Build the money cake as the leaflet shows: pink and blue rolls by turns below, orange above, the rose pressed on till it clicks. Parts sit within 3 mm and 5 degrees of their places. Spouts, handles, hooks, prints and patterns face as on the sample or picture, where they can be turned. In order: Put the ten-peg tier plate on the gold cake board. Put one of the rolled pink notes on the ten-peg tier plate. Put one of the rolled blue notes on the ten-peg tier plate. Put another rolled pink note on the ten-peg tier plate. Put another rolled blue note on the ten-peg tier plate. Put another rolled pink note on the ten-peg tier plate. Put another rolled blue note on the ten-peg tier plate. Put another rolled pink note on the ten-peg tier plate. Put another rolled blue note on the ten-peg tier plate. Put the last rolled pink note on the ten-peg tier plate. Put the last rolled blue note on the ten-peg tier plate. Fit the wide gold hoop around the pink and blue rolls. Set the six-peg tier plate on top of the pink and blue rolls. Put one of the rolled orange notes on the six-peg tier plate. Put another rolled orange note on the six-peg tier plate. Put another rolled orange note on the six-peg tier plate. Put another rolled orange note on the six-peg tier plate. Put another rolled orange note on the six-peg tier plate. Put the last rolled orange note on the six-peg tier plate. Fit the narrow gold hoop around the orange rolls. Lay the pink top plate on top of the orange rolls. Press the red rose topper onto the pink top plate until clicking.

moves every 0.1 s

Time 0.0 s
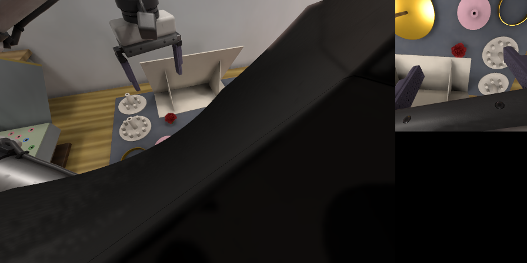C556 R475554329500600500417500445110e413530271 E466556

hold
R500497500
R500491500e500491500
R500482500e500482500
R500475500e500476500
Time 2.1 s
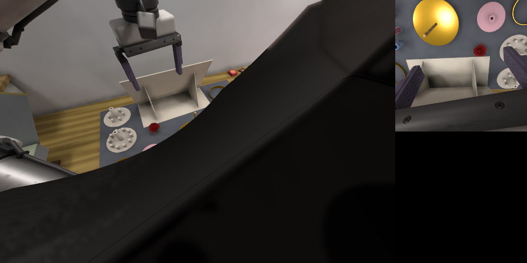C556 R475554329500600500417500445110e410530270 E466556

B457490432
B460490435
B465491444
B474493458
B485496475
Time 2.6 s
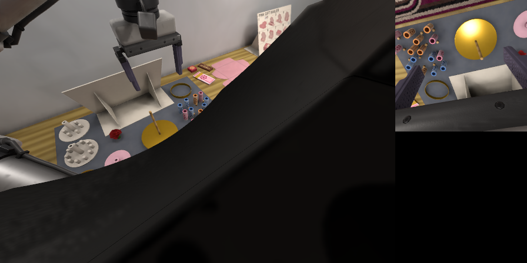C556 R475554329500600500417500445110e413530271 E466556

hold
hold
hold
hold
hold
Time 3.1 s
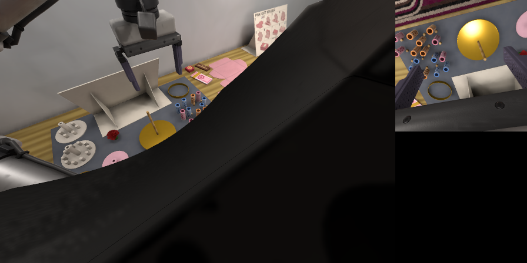C556 R475554329500600500417500445110e413530271 E466556

hold
hold
E507498
E529492
E561484
E591476
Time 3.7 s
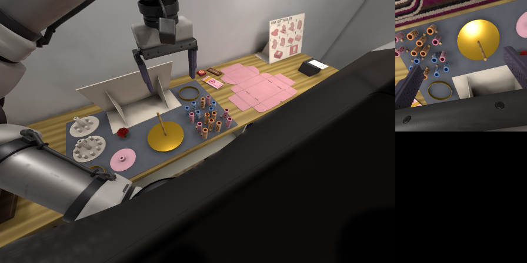C554 R487555330500600500410500456110e419530281 E473554

E605472
E598474
E571481
hold
hold
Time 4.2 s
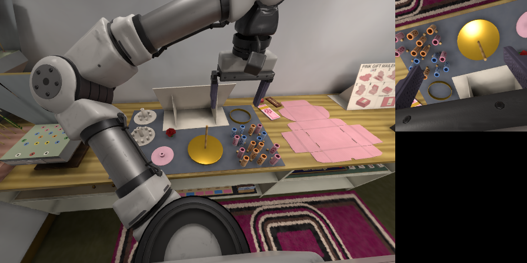C548 R526557325500600500400500495110e444532307 E496548

hold
hold
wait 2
R495503502499497500460
R489507505499493500460
R481512508498488500460
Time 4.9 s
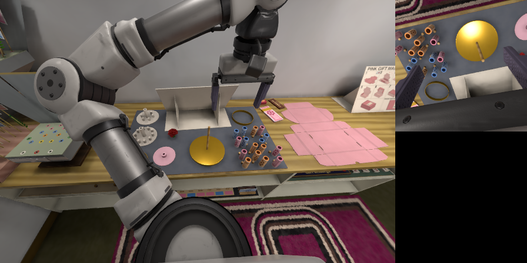C548 R526558326500600499400500494110e443533307 E497548

R477515510497484499500
R474517511496482499500
R472518512496481499460
R472518512496481499463
R472518512496480498500e480510482
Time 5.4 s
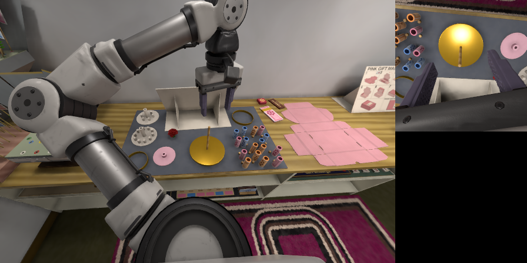C548 R513567332503600493407500462064e433539300 E497548

R472518512497481498500e481510481
R472518512497481498500e483510482
R472518513497481498500
R473518513497481498500
R472519513497481498500
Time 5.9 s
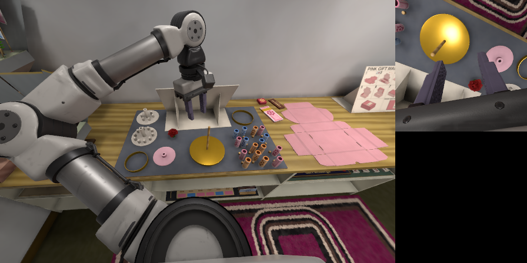C548 R499576338510599489426500433044e424545292 E497548

R473518513497481497500
R473518513498480497500
R473518513498480497500
R473518513498481497500
R473518513499481497500
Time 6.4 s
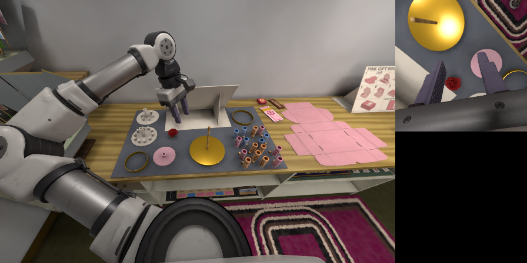C548 R485585345519598490453500412044e418551284 E497548

R473518514499481497500
R472518514499481496500e492509485
R472518514499481496500
R473518514499481496500
R473518514500481497500
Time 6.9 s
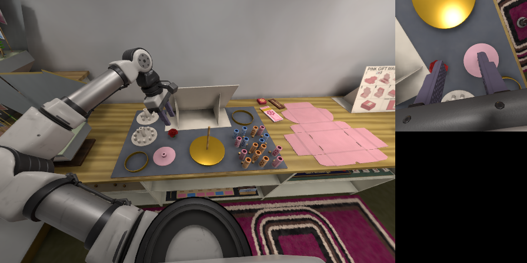C548 R471594353528596495485500401044e414557277 E497548

R473518514500481497500
R473518514500481496500
R472518515501481496500
R472518515501480497500
R472518515501480497500
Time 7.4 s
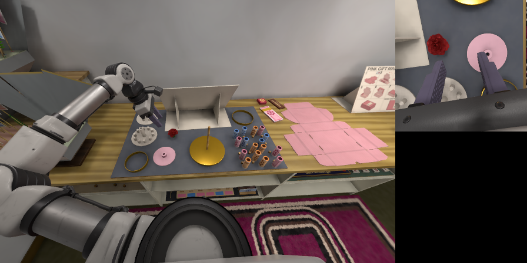C548 R457604360534594506519500402044e411563271 E497548

R472518515501481496500
R472518515502481496500
R472518515502481497500
R472518514502481497500
R471518515502481497500
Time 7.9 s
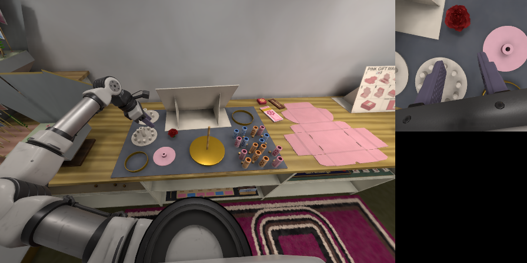C548 R445612368536591519547500412044e409570267 E497548

R471518515503481497500
R471518516503480497500
R471517515503480498500
R472517515503481498500
R474515513503483498500
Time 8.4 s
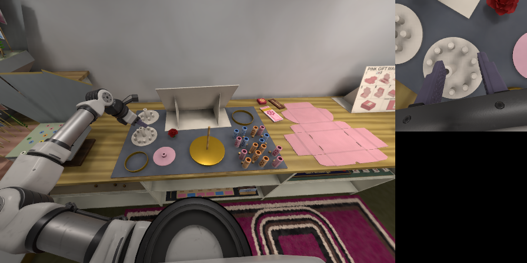C548 R428621376531588536576500435044e408575264 E497548

R479512510502487499500
R485508507502491499500
R493504504
R498502501500498500500
hold
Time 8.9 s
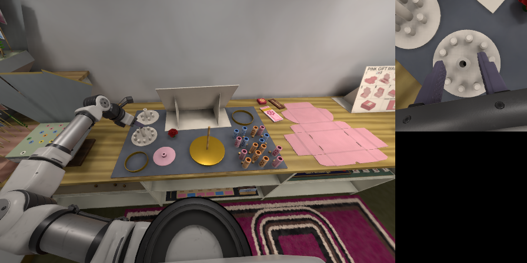C548 R422625380527587542585500447044e408577264 E497548

hold
R500507501
R501515503501501500500
R501522503
R500523501
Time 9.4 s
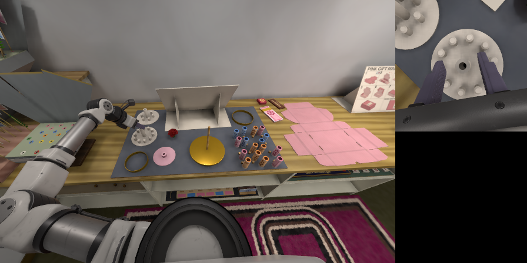C548 R422630380527586543584500446044e408580265 E497548

R500520500
R500515500500500500473
R500509500
R500505500
R500502500
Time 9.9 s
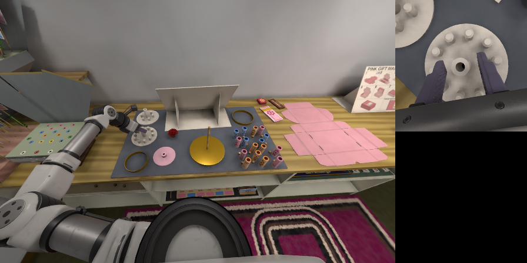C548 R422637380527586543584500446043e409583265 E497548

hold
hold
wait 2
R500491500500500500496
R502481499
R512472498500501500500
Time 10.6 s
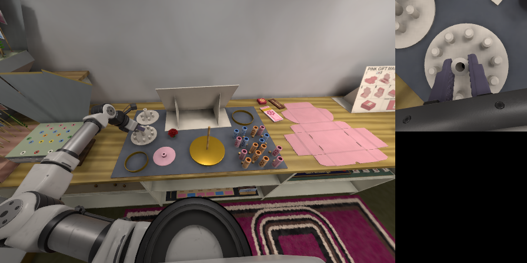C548 R422634380527586543584500446020e409582264 E497548

R524468497500503500500
R537466497500505500500
R544465496500505500500
R548466495500506500500
R549466495500506500500
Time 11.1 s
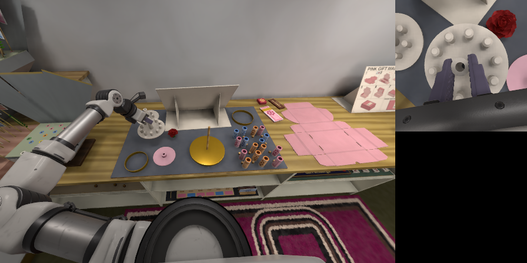C548 R440617378530586541580500440020e409572265 E497548

R550468495500506500500
R550468494500506500500
R549468494500507499500
R549469495500507499500
R549469495500506500500
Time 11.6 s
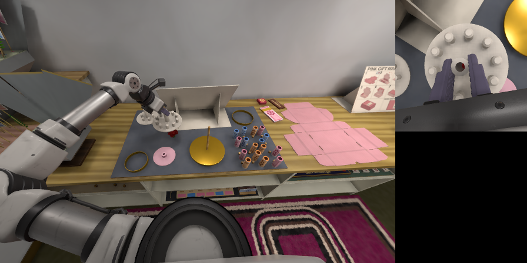C548 R466601375534586537573500432020e411562270 E497548

R550468495500506500500
R548469495500506500500
R544472495500506499500
R534478496500504499500
R524485497500503500500
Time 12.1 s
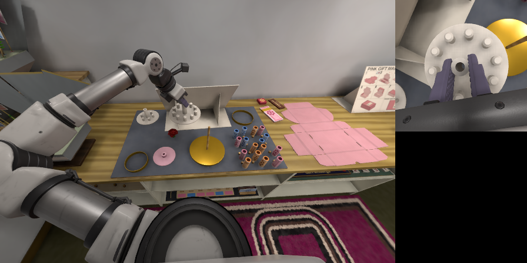C548 R488587372538587533566500425020e415553279 E497548

R512492499
R505497500
hold
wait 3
R499500500
hold
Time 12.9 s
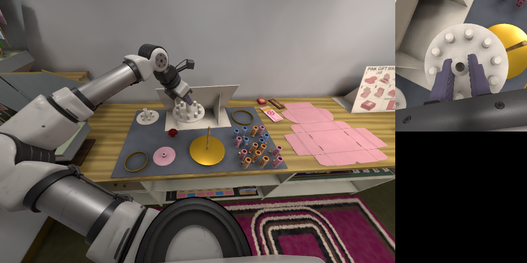C548 R492585371538587533565500424020e417551280 E497548

R499500500
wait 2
R507500494
R515501487
R522501482e501491495
R525501480e502490496
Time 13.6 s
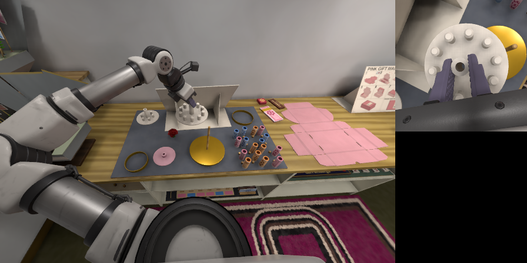C548 R496586367537587533565500424020e417549279 E497548

R526501479e502491497
R526501479e503490498
R525501479
R525502480
R522504483e500503505
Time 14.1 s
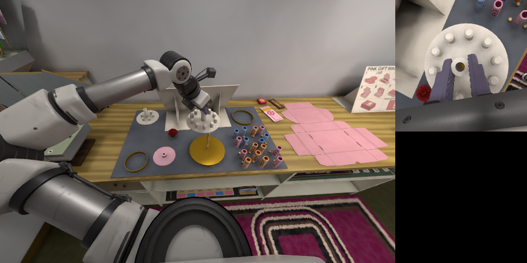C548 R509586356537587533566500424020e418544278 E497548

R517506486500501499500e498514509
R510509492e498514508
R504510497e498509504
R501511500
R500511500
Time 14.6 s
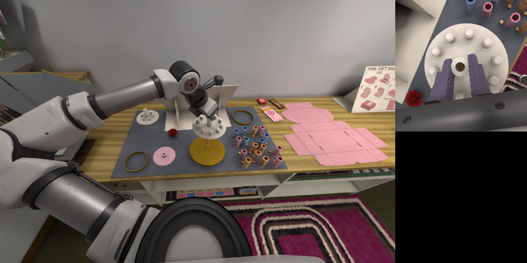C548 R514591352538586532565500424020e418549281 E497548

hold
R499503500
hold
hold
R500509500500500501500
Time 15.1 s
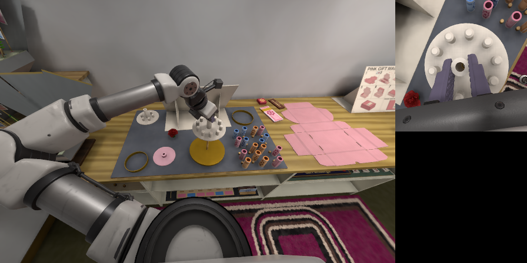C548 R514593352539586532565500424020e417550281 E497548

R500520500
R499532500
R499539501
R499544500
R499545500
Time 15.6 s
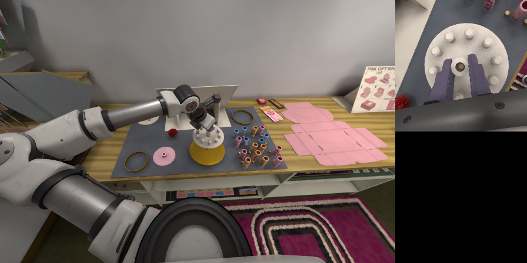C548 R514609352538587532565500424020e416555283 E497548

R499545501
R499545501
R499541501
R499535501
R499524501
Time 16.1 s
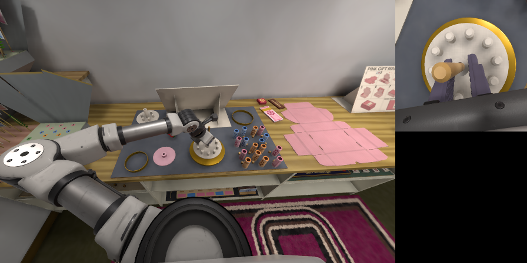C548 R514630352538587532565500424020e416564286 E497548

R499515501500499500512
R499507501
hold
hold
hold
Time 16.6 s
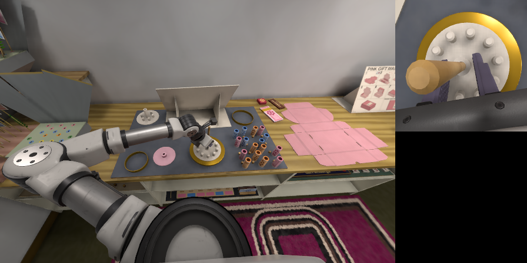C548 R514634353538587532565500424032e416567286 E497548

hold
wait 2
R500490500
R500479500500500500504
R501467500
R502460501
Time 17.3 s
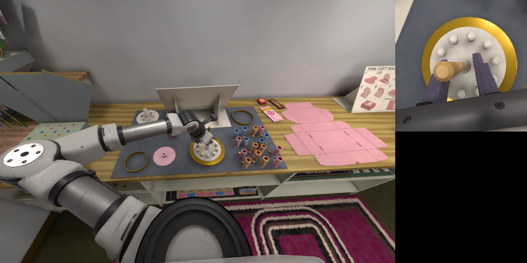C548 R514627353538587533565500424032e416563285 E497548

R506453507500498500500
R512452514500495500500
R522463524500491500500
R530479530500488500500
R536497527500485500500e534483544
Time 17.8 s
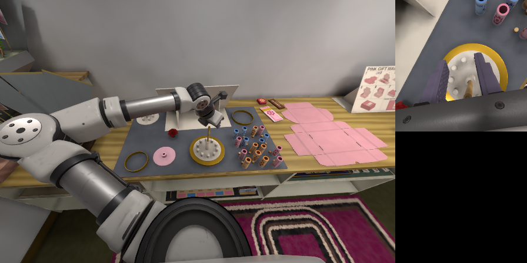C548 R520608360535587536572500430036e424550294 E497548

R537509518500482500500e534497545
R536516505500481500500e533501541
R534520493500480500500e535497536
R532522482500479501500e537496534
R531523475499479500500e537513536
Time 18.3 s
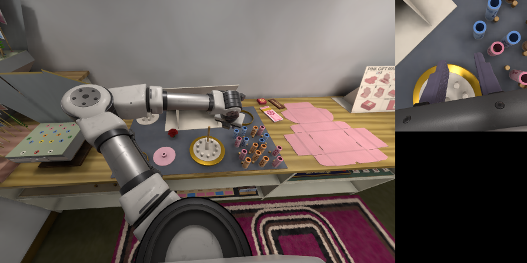C548 R540615362519587545592500460036e442548314 E497548

R529523471499479500500e537516535
R528524468499480500500e544513533
R527523466500480500500
R525522467499481500500
R520517474499485500500
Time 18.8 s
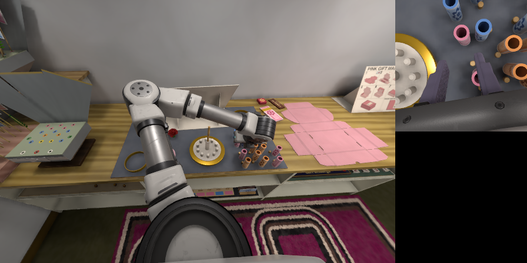C548 R552625347505588548600500490036e464554330 E497548

R514512482499490500500
R506506491500495500500
R502502497
hold
hold
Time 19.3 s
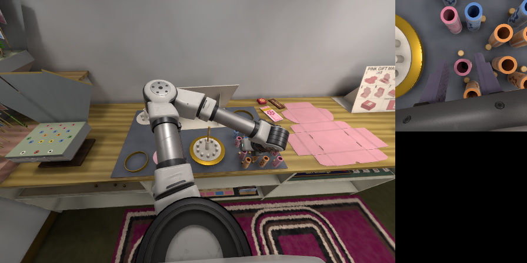C548 R557630341498588547600500503036e472556334 E497548

R499509499
R498517498
R498521498
R499517499500500499485
R500512500
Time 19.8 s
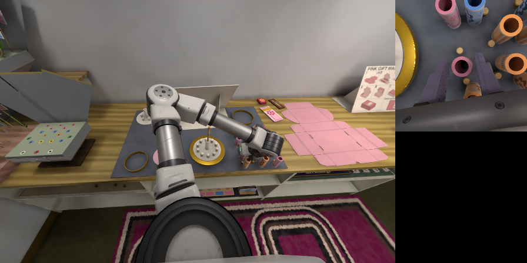C548 R556637340499588547600499503036e473560335 E497548

R500507500
hold
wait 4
R500500500500500500497
hold
hold
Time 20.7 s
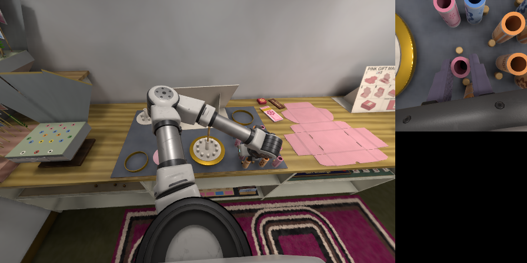C548 R556638340499588547600499503023e473561335 E497548

R500491500
R499481501500499500500
R495476503500496500500
R489478506500492500500
R481481511500487500500
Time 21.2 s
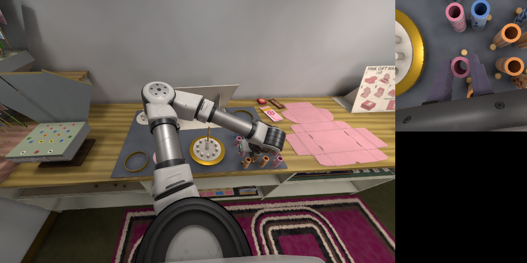C548 R554630342497588547600499508023e470557333 E497548

R476484515500483500500
R473486517500481500500
R472487517500480501500
R471488516500480501500
R471489516500480500500
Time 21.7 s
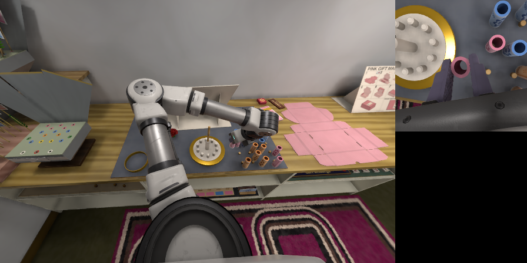C548 R541623350482588543592500540023e463553330 E497548

R472490516500480500500
R472491516500479500500
R472491516500479500500
R472491516500480500500
R474491515500481500500
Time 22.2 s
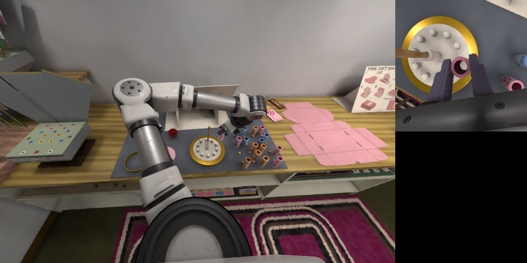C548 R527618358468589534572499570023e457551326 E497548

R476492513500482501500
R481493511500486501500
R486496508500490500500
R493498504
hold
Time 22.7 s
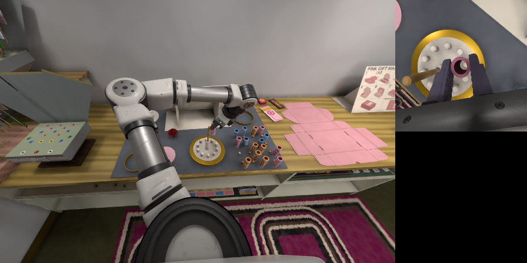C548 R519615363461589526555500584023e455550324 E497548

hold
hold
hold
R501510500
R501520500
R501528500
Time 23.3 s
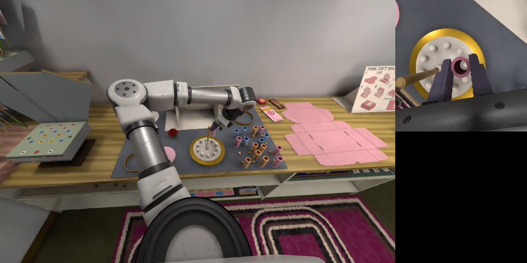C548 R519619363461589526555500583023e455552325 E497548

R500529501
R500526500
R500521500
R501517500
R500514500500500500509
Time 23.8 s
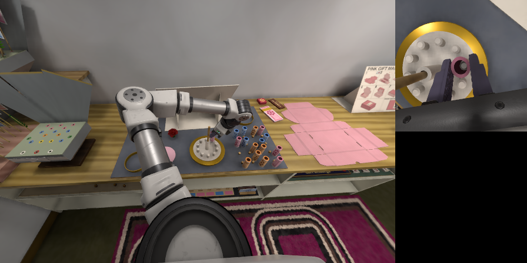C548 R519631363461589526555500583023e456558327 E497548

R500508500
hold
hold
hold
hold
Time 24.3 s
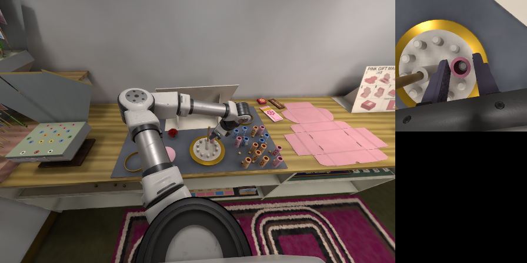C548 R519633363461589526555500583032e456559328 E497548

R500492500
R501483500500500500504
R504477501500501500500
R509479503499502499500
R523486508497506496500
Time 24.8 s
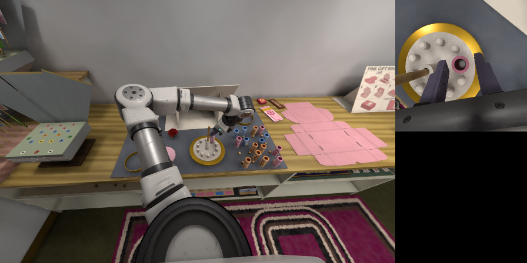C548 R521626364462589526556500583036e457555327 E497548

R536494512496510494500
R547501515495512493500
R551506515494513493500
R550509515493513493500
R545510514494512494500
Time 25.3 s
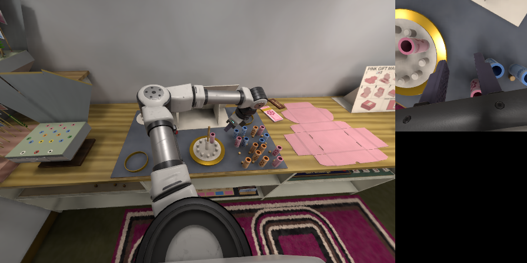C548 R540625370476594524570500571036e469560334 E497548

R534510511496509495500
R522510506497506496500
R510506503499503498500
hold
hold
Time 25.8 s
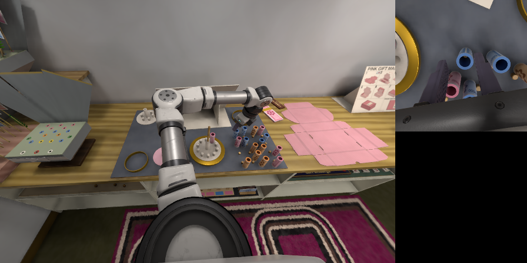C548 R553629374484597520578500563036e476564336 E497548

hold
R501509501
R502518502
R502522501
R501518501500500500485
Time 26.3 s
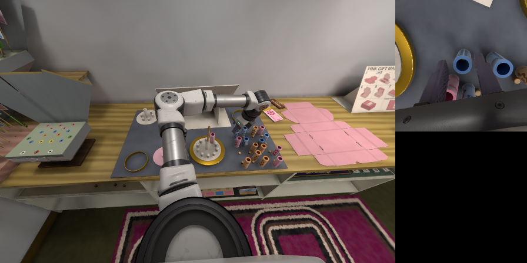C548 R554635374484597520578500563036e477567337 E497548

R500512500
R500507500
hold
hold
hold
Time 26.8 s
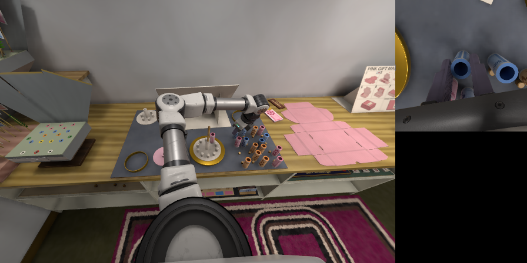C548 R554639374484597520578499563024e477568337 E497548

hold
hold
hold
R500491500
R499482500
R495477497
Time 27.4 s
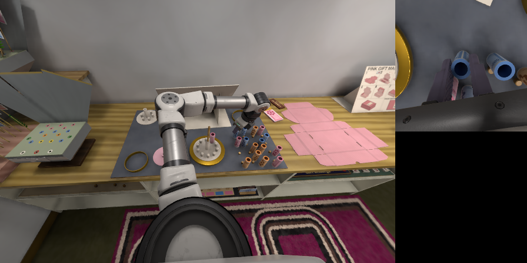C548 R554635374484597520578499563023e477567337 E497548

R489477494
R479476487
R468476481
R461477477
R459478476
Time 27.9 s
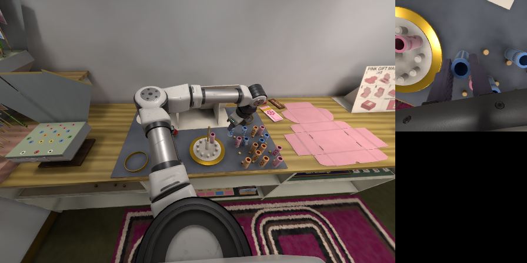C548 R542623367485597521578499563023e464559331 E497548

R460481476
R463483477
R471488482
R480492488e481499487
R490496495
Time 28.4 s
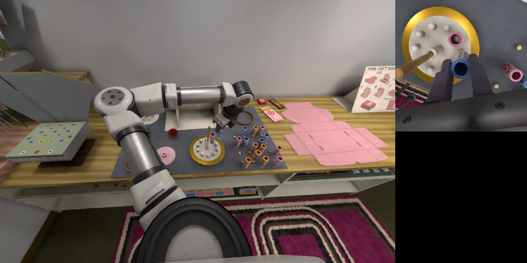C548 R526616358484597521578499563023e447554321 E497548

hold
R500500500
hold
hold
hold
